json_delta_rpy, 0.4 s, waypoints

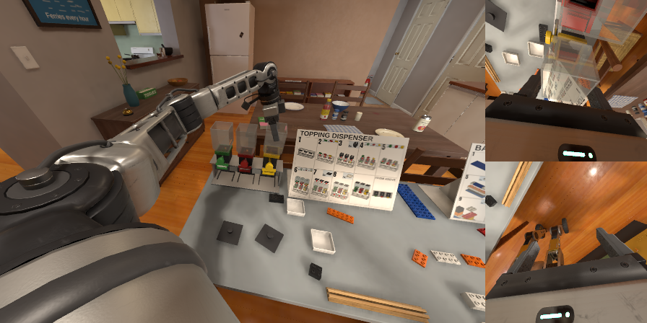R 272 -260 260, 0 0 -100, 0 -100 0, 110. L 587 365 288, 22 -20 -96, 82 57 6, 76. Base. Head 45 38. Camera 101 61 578, 56 56 -61, 71 -71 0

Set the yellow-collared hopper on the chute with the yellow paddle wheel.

{"right": {"position": {"x": -0.1, "y": 0.0, "z": 0.0}}, "left": {"position": {"x": 1.0, "y": 7.6, "z": -5.5}, "rotation": {"roll": -0.4, "pitch": 0.0, "yaw": 0.0}, "grip": 0.60}}
